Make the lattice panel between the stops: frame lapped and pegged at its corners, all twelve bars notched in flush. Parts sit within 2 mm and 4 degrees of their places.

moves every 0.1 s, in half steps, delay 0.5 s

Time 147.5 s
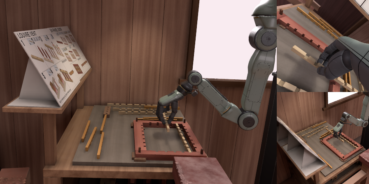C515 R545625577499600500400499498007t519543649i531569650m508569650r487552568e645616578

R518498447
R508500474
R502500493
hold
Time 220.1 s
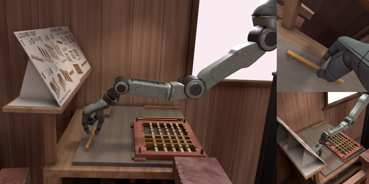C515 R452632552498600500401498510009t520536649i521575650m508553590r487548580e569574566

R501528502
R501522502
R500514500
hold
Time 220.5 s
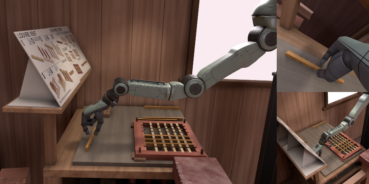C515 R452633552497600500401497510009t520536649i521575650m508553590r487548580e569574566

hold
Rt500501500i500498500
Rt500504500i501495500
hold
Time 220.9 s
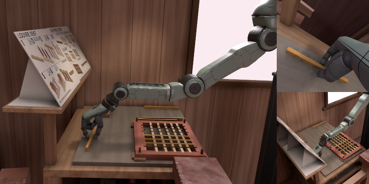C515 R452639553497600500401497510009t520536649i521575650m508553590r487548580e569574566

Rt499504500i500495500
Rt500504500i500495500
Rt500504500i500495500
Rt500499500i500499500
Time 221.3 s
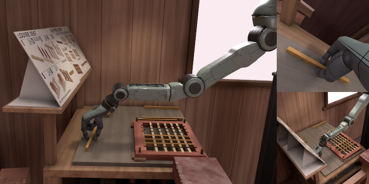C515 R452639552497600500401497510007t520538649i521573650m508553590r487548580e569574566

Rt500502499i500497499m500500498r500500499
R503496501m500500497r500501498
R507474502500504500500t500505499i500496499m500500497r500501497
R514452504498508501500m500500497
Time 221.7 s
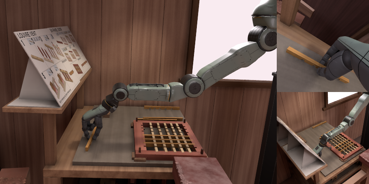C515 R452639552497600500401497510000t519541649i521569651m508553590r487548580e569574566

R527438505500512500500i501496499r500500498
R539436508500516500500
R534448507500516500500
R525464504501512497500
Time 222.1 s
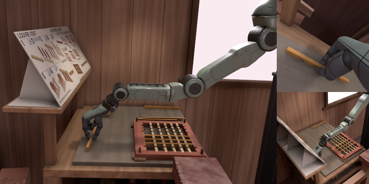C515 R452638553497600500401497511000t519541649i522568651m508553587r487549578e569574566

R511482502501506497500
hold
R500500500
hold
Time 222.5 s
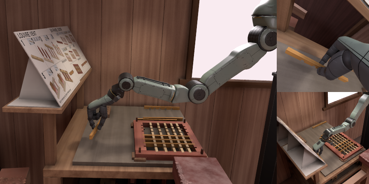C515 R458625554496600500402496521000t519542649i522568651m508553585r487549576e574581565

hold
R500494500
R500484500e500484500
R500472500e500470500
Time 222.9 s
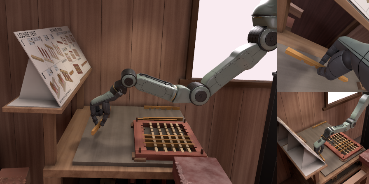C515 R461621555497600500403497525000t519542649i522568651m508553585r487549576e576583565

R502460499t501503500e500462500
R502452499e499460498
R500450500e497458499
R500456500e498460501
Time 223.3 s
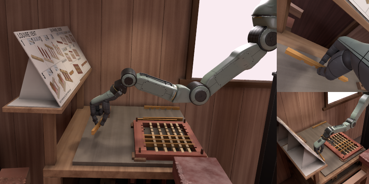C515 R461619555497600500403497525000t519542649i522568651m508553585r487549576e576581565

R500460500e500460500
R500460500e500460500
R500462500e500460500
R500462500e500460500
